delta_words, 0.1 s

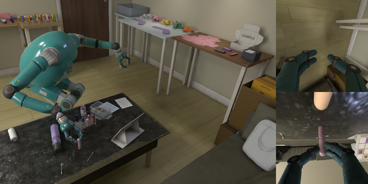R -322 958 973, 68 51 -53, 63 -2 78, 12, tips 0 -14 145, 12 12 146, -12 16 146. L -57 864 1964, 49 86 12, 74 -48 46, 27, tips 0 23 145, 12 -21 146, -12 -21 146. Base. Camera 1438, 3 51 86, 100 -6 0

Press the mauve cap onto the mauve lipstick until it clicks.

R down 4 tipaway 0 close 12t500505498i500498499m500494498 L right 0 open 1t500501499i500500500m500500500 B500500500
